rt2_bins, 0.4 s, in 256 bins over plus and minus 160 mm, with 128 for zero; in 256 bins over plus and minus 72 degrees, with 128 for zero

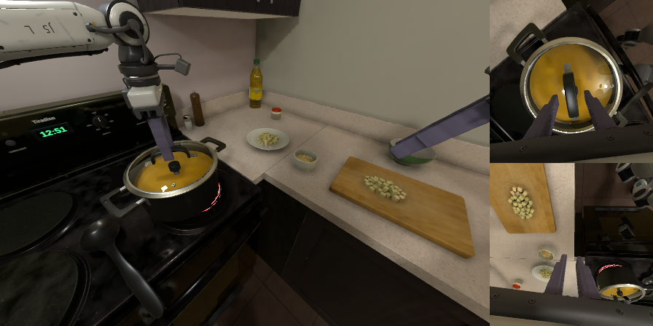R 408 -293 266, 38 29 -88, -60 80 0, 20. L 525 209 182, 0 0 -100, -95 -32 0, 54. Base. Head 0 39. Camera 156 0 433, 78 0 -63, 0 -100 0

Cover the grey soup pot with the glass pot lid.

0 128 128 128 128 128 128 215 128 128 172 128 128 128 147 128 128 128 128 128
